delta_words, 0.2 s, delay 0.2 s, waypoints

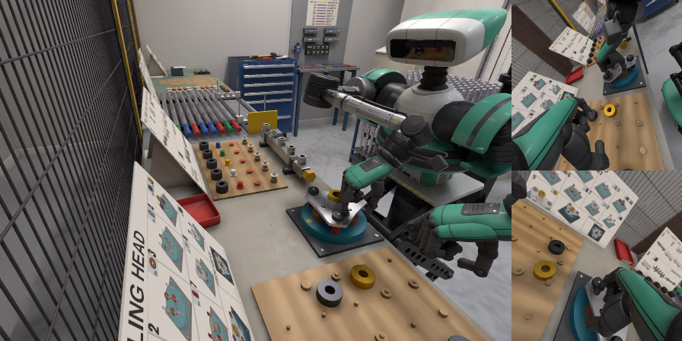R 247 396 523, -1 100 0, -99 -1 -13, 24, tips 15 18 124, 16 70 125, 6 43 75, -10 40 66, -22 39 59. L 305 336 316, 0 100 0, 75 0 -66, 23, tips 16 -20 106, 17 -73 107, 6 -44 74, -10 -40 67, -22 -39 60. Base. Camera 480, 1 48 88, 100 -1 0

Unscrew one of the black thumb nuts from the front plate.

R left 22 away 8 tipaway 0 open 6t500500500i498513501m500500500r500500499l500500500 L right 0 tipaway 0 open 1t500500500i500500500m500500499r500501499l500501500 B501500500
